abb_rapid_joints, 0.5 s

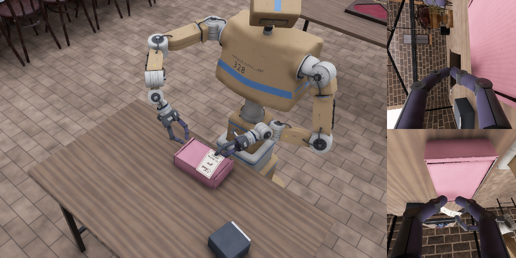R joints 87 26 -97 73 -55 28 -35, 454 -94 154, -9 61 -79, -99 -1 10, 13, tips 0 -15 146, 0 14 147. L joints 15 28 -77 114 50 -27 18, 420 72 142, 90 -40 -19, -21 1 -98, 0, tips 0 4 145, 0 -7 146. Torso joints 545. Base. Camera 1274 591 1282, -56 -43 -71, -64 77 3
T_ROB_R: MoveAbsJ [87.1,26.2,-97.1,72.7,-54.6,28.3,-35.4], vmax, fine, tool0;
T_ROB_R: g_MoveTo 12.8;
T_ROB_R: Set_thumb [0.0,-15.3,146.3];
T_ROB_R: Set_index [0.0,14.1,146.7];
T_ROB_L: MoveAbsJ [15.1,27.8,-77.2,114.1,49.6,-26.7,17.6], vmax, fine, tool0;
T_ROB_L: g_MoveTo 0.0;
T_ROB_L: Set_thumb [0.0,4.3,145.3];
T_ROB_L: Set_index [0.0,-7.4,145.8];
Set_torso [544.6];
Set_base [0.0,0.0,0.0];

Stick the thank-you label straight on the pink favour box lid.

T_ROB_R: MoveAbsJ [87.0,26.1,-97.2,72.5,-54.5,28.4,-35.5], vmax, fine, tool0;
T_ROB_R: g_MoveTo 13.3;
T_ROB_R: Set_thumb [0.0,-15.6,146.3];
T_ROB_R: Set_index [0.0,14.4,146.8];
T_ROB_L: MoveAbsJ [8.2,11.1,-80.1,108.4,60.1,-23.5,1.7], vmax, fine, tool0;
T_ROB_L: g_MoveTo 0.2;
T_ROB_L: Set_thumb [0.0,-7.2,139.4];
T_ROB_L: Set_index [0.0,10.4,136.7];
Set_base [-0.1,0.0,0.0];
